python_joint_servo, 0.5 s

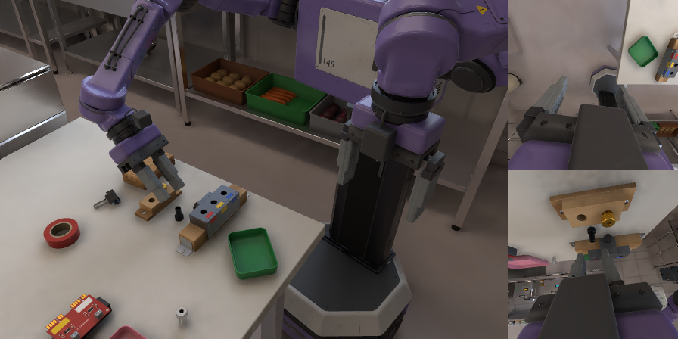R joints 112 20 39 65 19 -73 99, 601 -74 73, -12 67 -73, -97 -22 -4, 32. L joints 151 43 35 93 -18 -103 59, 508 297 238, 0 0 -100, 0 -100 0, 94. Torso joints 713. Camera 926 475 608, -56 -55 -62, -70 71 0
right.servo_j([1.957, 0.345, 0.679, 1.128, 0.340, -1.269, 1.732])
right.gripper.move(0.032)
left.servo_j([2.644, 0.742, 0.613, 1.617, -0.306, -1.801, 1.038])
left.gripper.move(0.094)
torso.move(0.713)

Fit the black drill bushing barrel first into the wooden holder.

right.servo_j([1.904, 0.347, 0.683, 1.110, 0.372, -1.253, 1.739])
